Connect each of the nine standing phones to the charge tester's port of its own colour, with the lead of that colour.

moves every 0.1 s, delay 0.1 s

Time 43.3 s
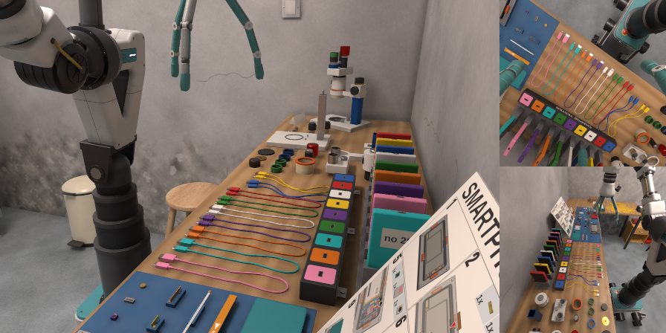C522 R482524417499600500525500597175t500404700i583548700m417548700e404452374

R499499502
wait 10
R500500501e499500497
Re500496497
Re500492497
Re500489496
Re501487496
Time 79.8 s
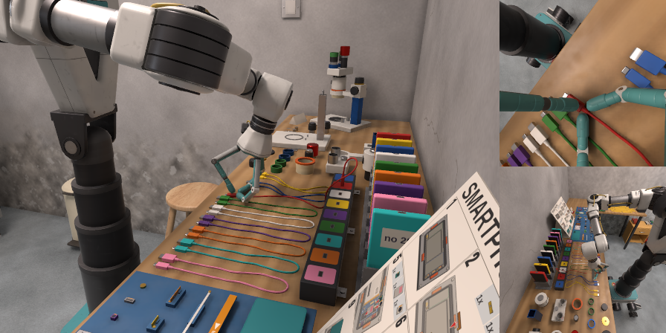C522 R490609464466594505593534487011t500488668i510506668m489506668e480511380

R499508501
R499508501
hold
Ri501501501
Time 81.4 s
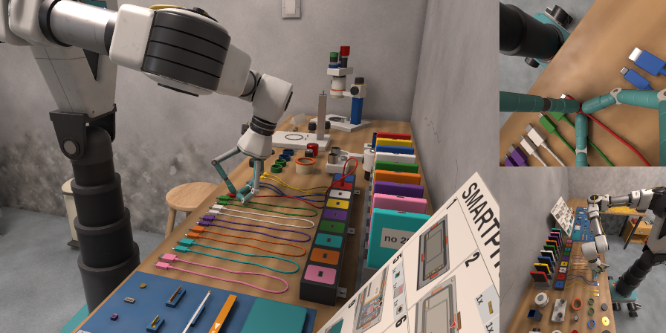C522 R490609464467594505593534487007t500488665i506503667m489504666e480511381

R498501500m507498498
R497498500
R497498501
R498496501
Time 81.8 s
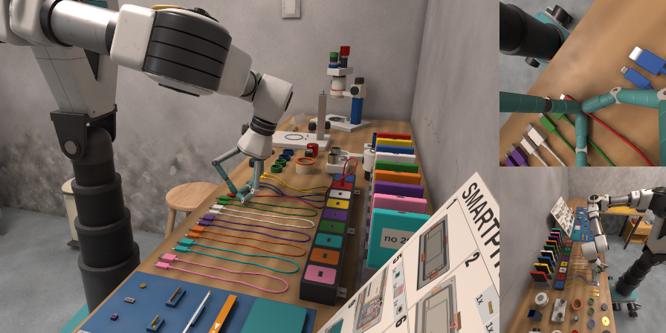C522 R490609464466594505593534487004t500491665i506502667m491504667e479511380

R499493501t500502500i493498497m507498497
R499489501
R499485501
R499481501i493498496
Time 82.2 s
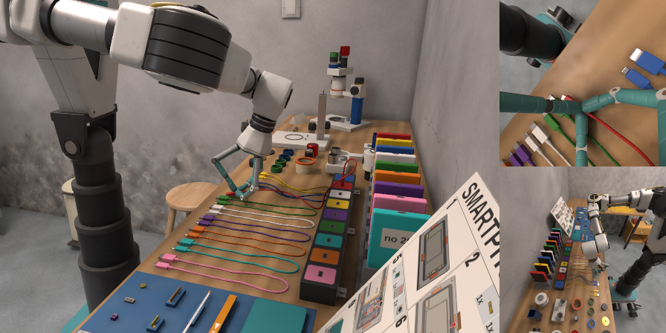C522 R489605464466594505593534487002t500492665i506501668m492503667e479510380

R499478501t500502500
R499477501m507498497
R499476501e501485498
R500480501i492497496
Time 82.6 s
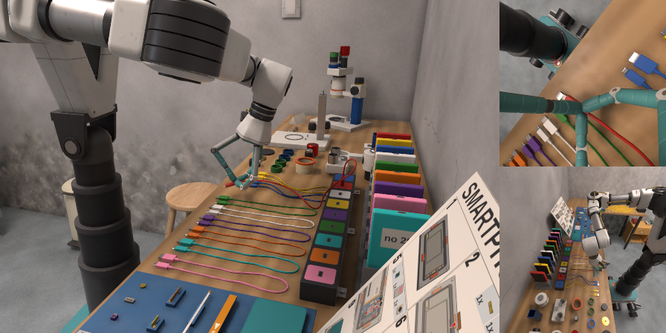C522 R489598464466594505593534487001t500493665i506502668m492503667e480506378

R500488501
hold
R499498501
hold
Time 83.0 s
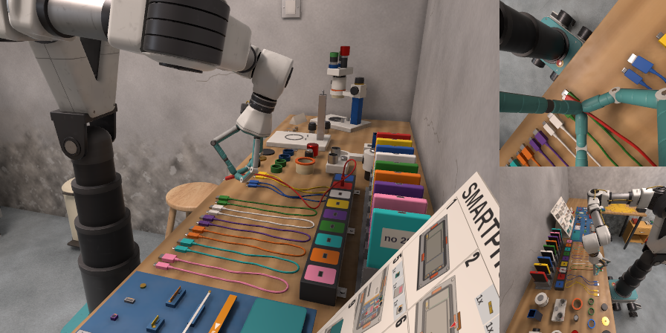C522 R489596464466594505593534487001t500493665i506501668m492503667e480503378

hold
R504487501501497497500t500504498i489496494m510496495
R510473501504494494500t500506496i487494491m512495493
R517457501507490491500m513494493
R522447501509487489500t500506497i486494491
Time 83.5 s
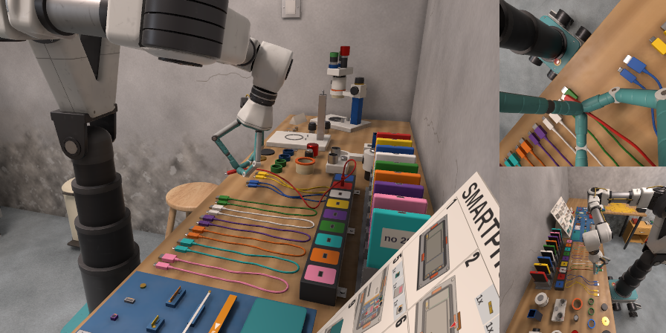C522 R494586464473596508596528496000t500495664i506501668m492502667e479500376

R526445501510485487500
R529447501510485486500e491474485
R531452501510485486500
R533457501511485486500
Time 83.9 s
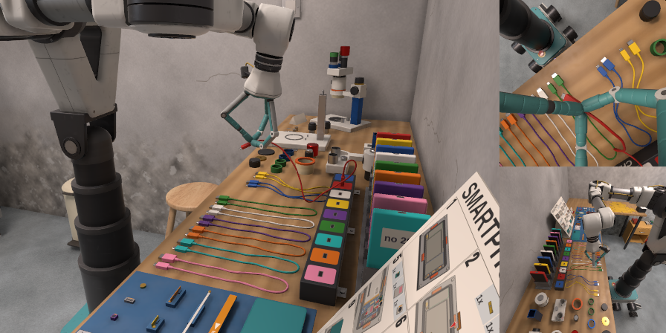C522 R503571464485598515598513513000t500495664i506501668m492502667e476491371

R534462501511484486500
R535466501511484486500
R536468501510484486500
R536470501511485486500
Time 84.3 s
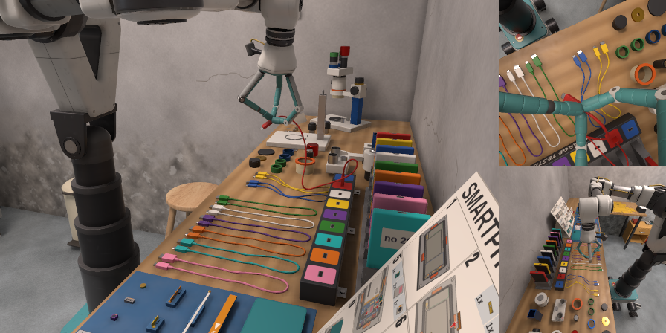C522 R516559465497596526594494532000t500495664i506501668m492502667e473489367

R538472501511485486500
R539475500511485485500
R541478501511485485500e496507494
R542480501511485485500e498507497
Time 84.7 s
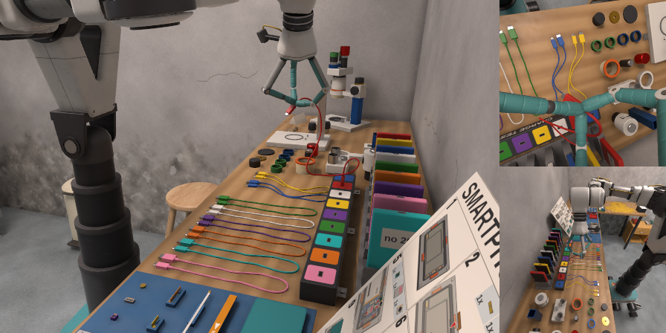C522 R531550466507592539585474546000t500495664i506501668m492502667e471490364

R543483501511484486500
R545487501511484486500
R548492501511485485500
R551496501511485485500
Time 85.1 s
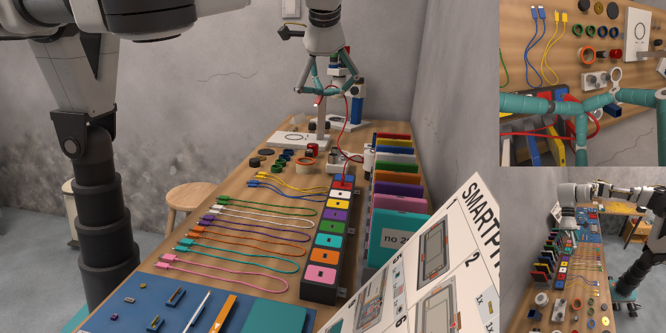C522 R547544466513584553569454556000t500495664i506501668m492502667e472495365

R554500501511485485500
R556504501510485485500
R559508501510485485500e518520532
R559511501510485486500
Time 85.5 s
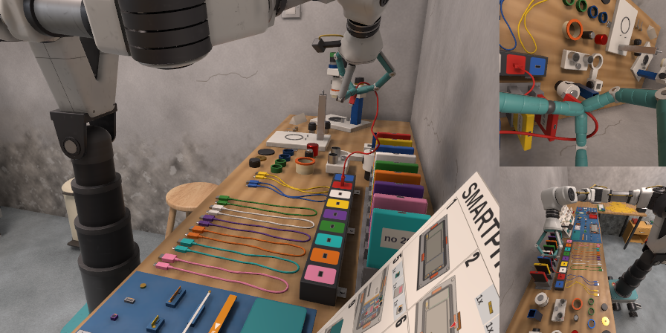C522 R567545467515574565549437560000t500495664i506501668m492502667e477502373

R553516501509487488500
R545520501507490490500
R531522501504494493500
R519520501
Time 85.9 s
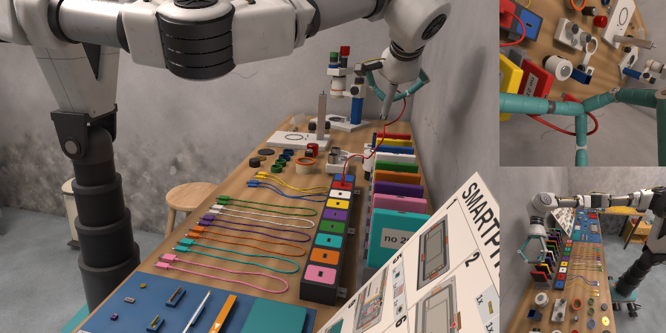C522 R583551468514566574533426559000t500495664i506501668m492502667e484507389

R508515501501499498500
R503510501
R500505501500501499500
hold
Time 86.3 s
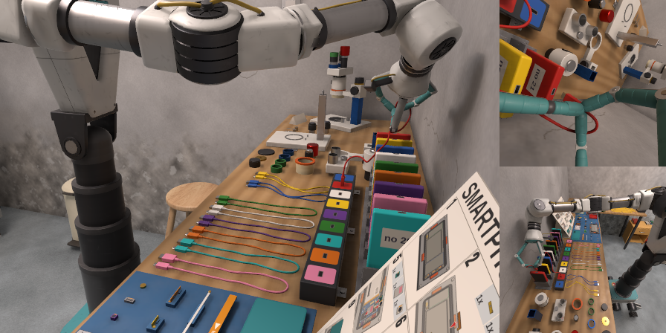C522 R586555468515565575531425558000t500495664i506501668m492502667e485509393

hold
hold
hold
hold
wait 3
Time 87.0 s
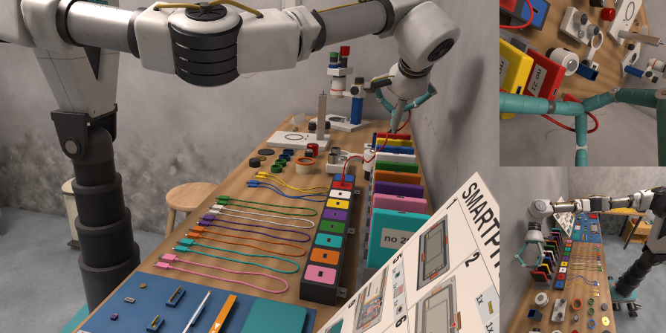C522 R586555468515565575532425558000t500495664i506501668m492502668e485509392

hold
hold
R498504499498499496500
R497508498497499493500
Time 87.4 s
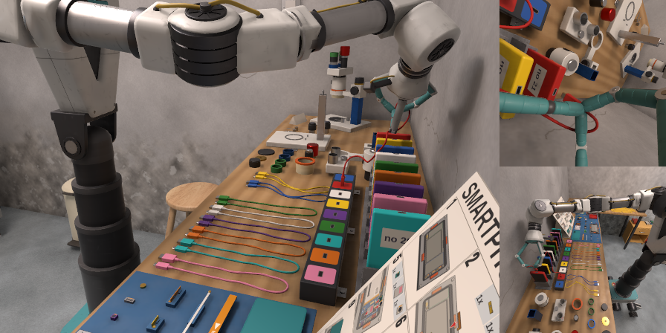C522 R586556467516565574530425559000t500495664i506501668m492502668e484509392

R497508499498500494500
R498505501
R500502503
R501501504
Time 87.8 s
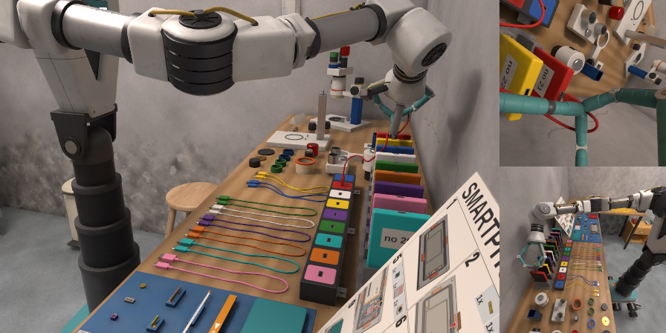C522 R586558467519565573527425560000t500495664i506501668m492502668e483512389

R502501504
R502501504
R502502504
R501502504
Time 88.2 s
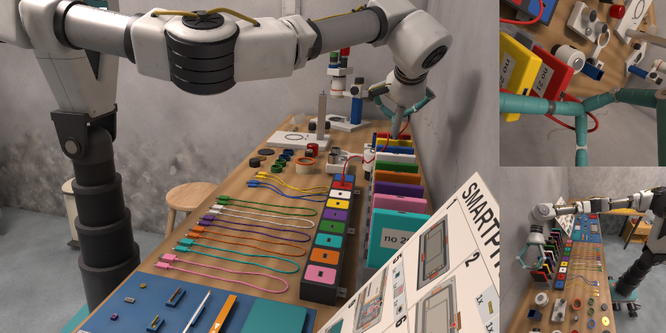C522 R587559468519565573527425560000t500495664i506501668m492502668e484512391

hold
hold
hold
hold
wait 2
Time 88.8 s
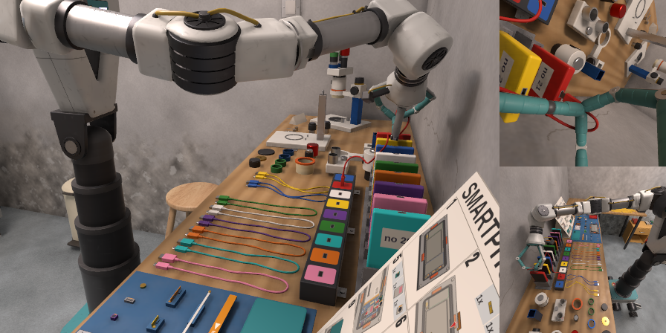C522 R587560468519565573527425560000t500495664i506501668m492502668e484512391

hold
R499502501t500509495i480491487m518492488
R498503500499500500500t500512493i478489484m521490486
R498504499498500500500i477489483m521490485
R497503498497500500500t500511493e501495499
R497503497m521489485
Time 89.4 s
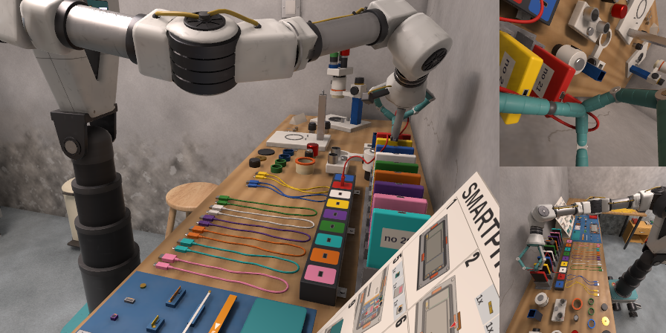C522 R587560468519566572527425561000t500497663i506502668m493503667e484512391

R497503496497500501500
R498504496497500501500
R498504496497500501500
R497505495497500501500
